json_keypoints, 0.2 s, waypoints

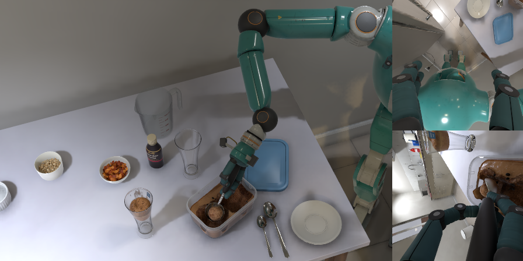R 667 -419 925, 87 -19 -45, -44 10 -89, 13, tips 0 25 117, 12 62 145, -12 49 147. L 307 -32 1230, -1 0 -100, 0 -100 0, 126, tips 0 75 145, 12 -74 147, -12 -74 147. Camera 1497 54 2443, -51 -33 -79, -47 88 -6
{"right": {"points": [562.0, -396.0, 979.5, 673.9, -420.2, 940.0, 659.2, -416.8, 910.2], "thumb": [0.0, 24.9, 117.4], "index": [11.5, 61.8, 145.1], "middle": [-11.5, 49.0, 147.0]}, "left": {"points": [308.8, -32.5, 1349.9, 307.3, -105.5, 1229.9, 307.1, 40.6, 1229.9], "thumb": [0.0, 75.1, 145.4], "index": [11.5, -74.1, 146.5], "middle": [-11.5, -74.1, 146.5]}}

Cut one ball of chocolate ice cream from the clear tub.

{"right": {"points": [562.1, -395.8, 979.7, 671.1, -419.4, 934.2, 662.2, -417.4, 916.3], "thumb": [0.0, 29.2, 100.9], "index": [10.5, 49.3, 146.4], "middle": [-10.5, 49.6, 146.8]}, "left": {"points": [309.1, -32.3, 1349.9, 307.6, -105.3, 1229.9, 307.4, 40.8, 1229.9]}}
